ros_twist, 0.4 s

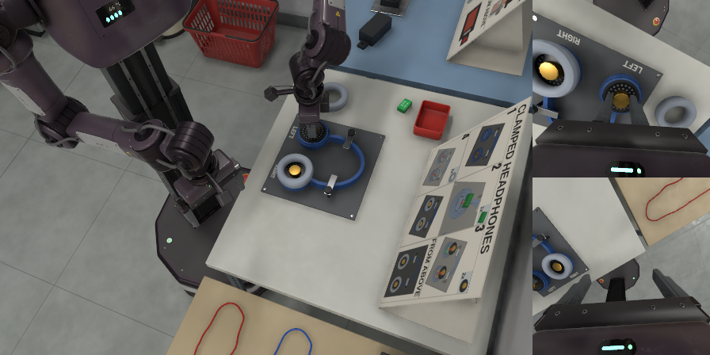R 367 -80 180, 0 0 -100, 0 -100 0, 110. L 294 244 46, 0 0 -100, -71 70 0, 28. Base. Camera 877 -220 1070, -46 24 -85, 64 75 -14

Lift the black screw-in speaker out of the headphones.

right_twist: {linear: {x: 0.001, y: 0.000, z: 0.000}, angular: {x: 0.00, y: 0.00, z: 0.00}}
right_gripper: {position: 0.110}
left_twist: {linear: {x: 0.003, y: 0.001, z: 0.020}, angular: {x: -0.01, y: 0.00, z: -0.01}}
left_gripper: {position: 0.000}
cmd_vel: {linear: {x: 0.000, y: 0.000}, angular: {z: 0.000}}
